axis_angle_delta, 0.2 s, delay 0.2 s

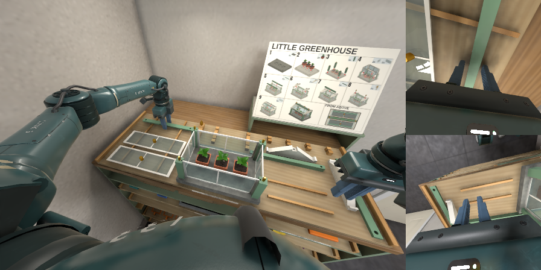R 349 -270 145, 0 0 -100, -1 100 0, 18. L 592 349 29, -1 0 -100, 100 -1 -1, 38. Base. Camera 108 22 491, 69 20 -70, 27 -96 0

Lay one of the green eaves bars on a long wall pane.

left position: 0.0 0.0 -0.2; rotation: -0.11 -0.99 -0.02 0.1; gripper: 0.0
base: 0.0 0.0 0.0
